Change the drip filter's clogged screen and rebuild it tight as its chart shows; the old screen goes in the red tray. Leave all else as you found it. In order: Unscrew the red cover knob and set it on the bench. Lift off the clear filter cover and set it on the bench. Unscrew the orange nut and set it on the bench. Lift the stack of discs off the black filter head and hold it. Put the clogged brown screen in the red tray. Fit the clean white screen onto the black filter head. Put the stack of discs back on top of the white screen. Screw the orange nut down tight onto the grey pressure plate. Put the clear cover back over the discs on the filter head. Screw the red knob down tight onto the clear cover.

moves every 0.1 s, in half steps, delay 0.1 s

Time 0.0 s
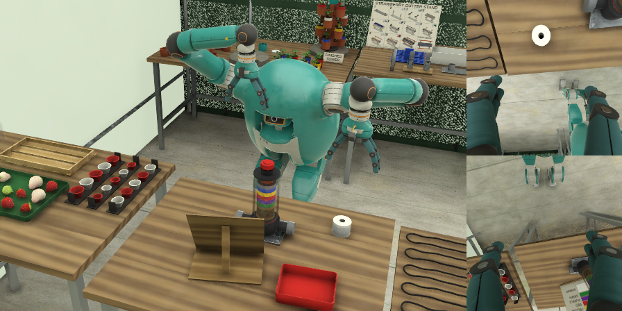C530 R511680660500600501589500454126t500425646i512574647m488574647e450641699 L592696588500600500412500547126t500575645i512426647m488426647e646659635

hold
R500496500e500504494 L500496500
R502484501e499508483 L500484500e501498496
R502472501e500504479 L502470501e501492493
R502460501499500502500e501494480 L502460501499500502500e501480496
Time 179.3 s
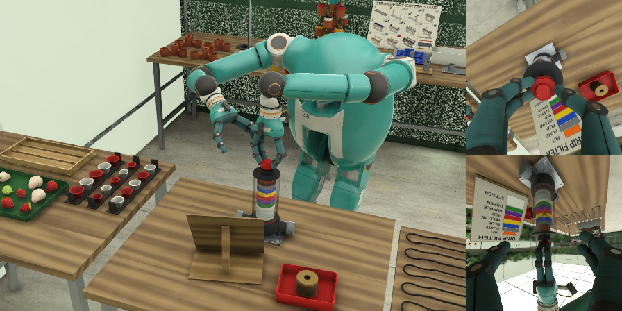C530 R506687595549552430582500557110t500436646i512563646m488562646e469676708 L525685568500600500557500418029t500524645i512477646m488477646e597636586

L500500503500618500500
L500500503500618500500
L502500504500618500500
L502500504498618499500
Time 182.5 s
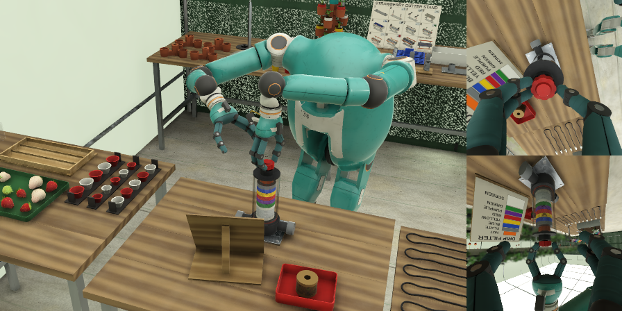C530 R506687595549552430582500557110t500436646i512563646m488562646e469676708 L525685568500600500564500577039t500529645i512473647m488473647e597639585

L500500500500386500500
L500500500502386501500
L500500500502388501500
L500500500501388498500
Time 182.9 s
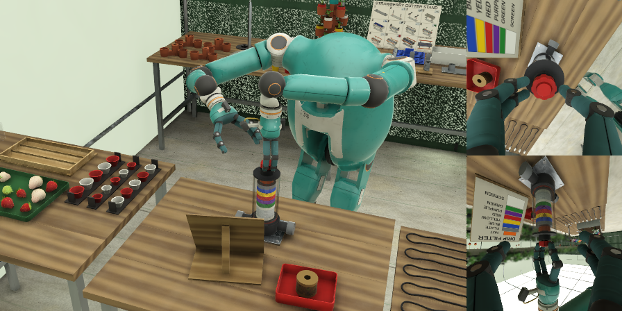C530 R506687595549552430582500557110t500436646i512563646m488562646e469676708 L525685568499600500485500599046t500532645i512469647m488469647e598639585

L500500500501388498500
L500500500500388500500
L500500500500386500500
L500500500500386500500
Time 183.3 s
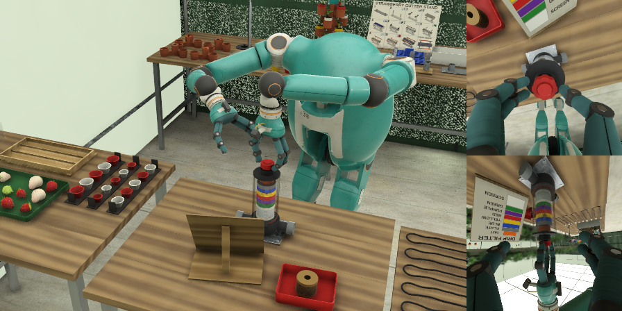C530 R506687595549552430582500557110t500436646i512563646m488562646e469676708 L525685568500600500416500554046t500532645i512469647m488469647e597638585

L500500500500388500500
L500500500500388500500
L500500500500388500500
L500500500502388501500
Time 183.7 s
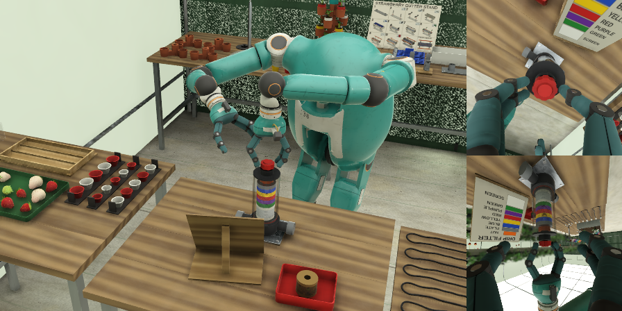C530 R506687595549552430582500557110t500436646i512563646m488562646e469676708 L525685568500600500404500473046t500532645i512469647m488469647e598638585

L499498502503388500500
L500498500501386498500
L500500500500386500500
L500500500500388500500
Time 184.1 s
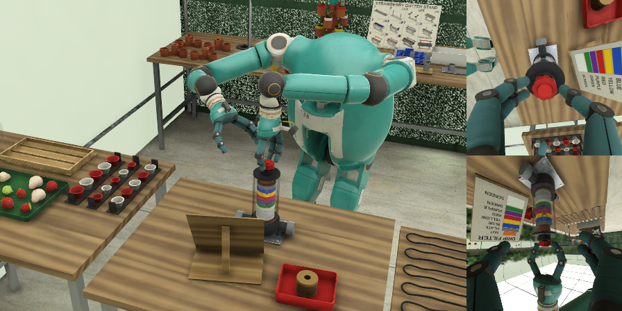C530 R506687595549552430582500557110t500436646i512563646m488562646e469676708 L525685568500600500457500410046t500532645i512469647m488469647e597637586

L500500500500388500500
L500500500500388500500
L500500500503388500500
L500500500503386500500
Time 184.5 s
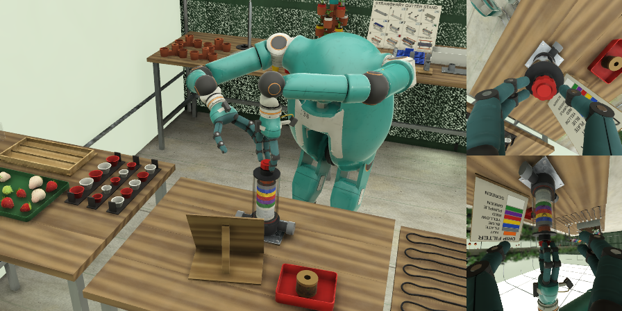C530 R506687595549552430582500557110t500436646i512563646m488562646e469676708 L525685568500600500538500408046t500532645i512469647m488469647e598636586

L500500500500386500500
L500500500500396500500
L500500500500434500500
hold
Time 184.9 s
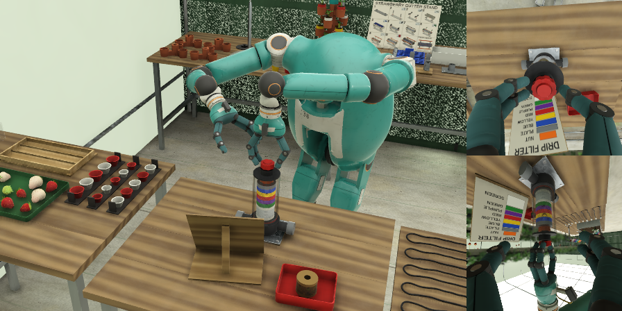C530 R506687595549552430582500557110t500436646i512563646m488562646e469676708 L525685568500600500592500461046t500532645i512469647m488469647e598636586

hold
hold
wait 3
L502502501
hold
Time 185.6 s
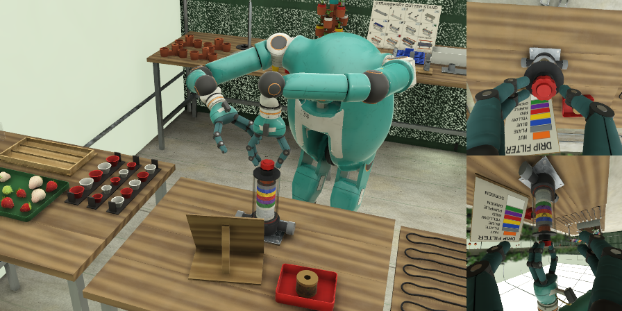C530 R506687595549552430582500557110t500436646i512563646m488562646e469676708 L525685568500600500594500465046t500532645i512469647m488469647e598636586

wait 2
Lt500495500i500505500m500505500
L500500500500502500500
L500500500500504500500t500495500i500505500m500505500
L500500500500506500500t500495500i500505500m500505500
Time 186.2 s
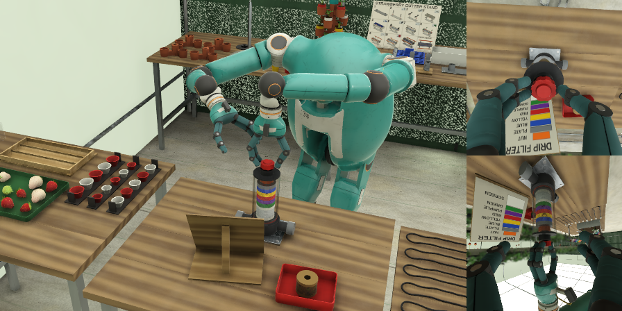C530 R506687595549552430582500557110t500436646i512563646m488562646e469676708 L525685568500600500594500465039t500529645i512472647m488472647e598636586

L500500500500506500500t500495500i500505500m500505500
L500500500500504500500t500501500i500505500m500505500
L498500499500504500500t500499500i500501500m500501500
L500500500500512500500t500490497i500507498m500507498
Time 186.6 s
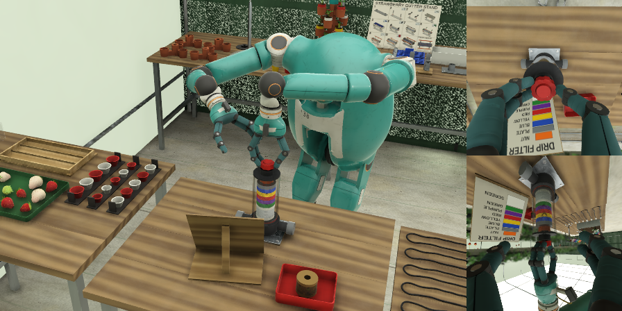C530 R507687595549552430582500557110t500436646i512563646m488562646e469676708 L525685568500600500592500461033t500527646i512476647m488476647e598636586

L500500500500550500500t500480493i500513496m500513496
L500500500500590500500t500474490i500518494m500518494
L500500500500608500500t500476491
L499500502500612500500i500519494m500518494
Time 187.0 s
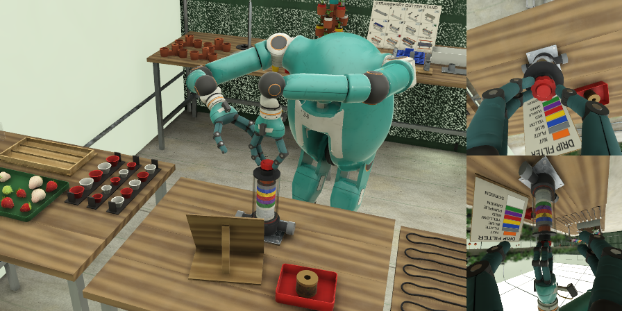C530 R507687595549552430582500557110t500436646i512563646m488562646e469676708 L525685568500600500572500431030t500524645i512477647m488477646e598636585

L499498502500612500500
L500498503500612500500
L500500503499614502500
L500500503499614502500
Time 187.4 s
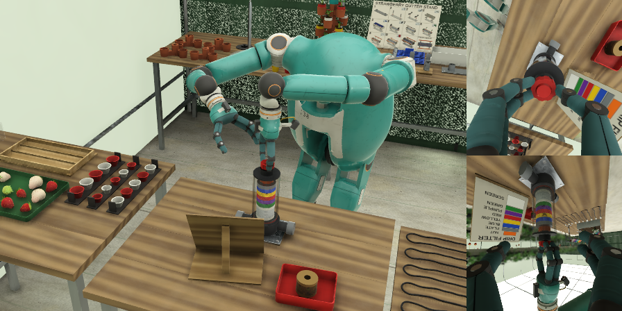C530 R506687595549552430582500557110t500436646i512563646m488562646e469676708 L525685568500600501497501400029t500524645i512478647m488478646e597637586

L500498503500612500500
L500500503500612500500
L500500503500614500500
L502498504500614500500
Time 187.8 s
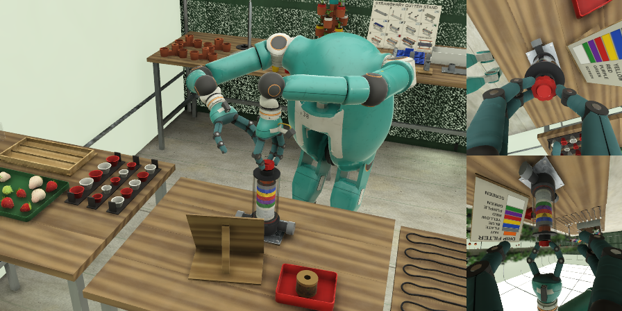C530 R506687595549552430582500557110t500436646i512563646m488562646e469676708 L525685568500600501423500436029t500525645i512478647m488478646e597638586

L502500504500612500500
L502500504499612502500
L502500504499614502500
L503500503500606500500
